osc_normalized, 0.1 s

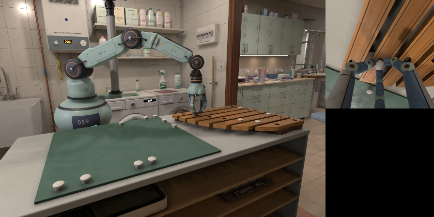R 403 530 63, 0 0 -100, 100 0 0, 20, tips 0 -18 147, 17 9 147, -15 9 146. Base. Camera 1197 -44 294, -88 42 -21, 43 90 -3

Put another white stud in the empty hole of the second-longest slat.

[-0.004, -0.003, -0.020, 0.000, 0.000, 0.000, 0.93, 0.000, 0.000, 0.000, 0.000, 0.000, 0.000, 0.000, 0.000, 0.000, 0.000, 0.000, 0.000]
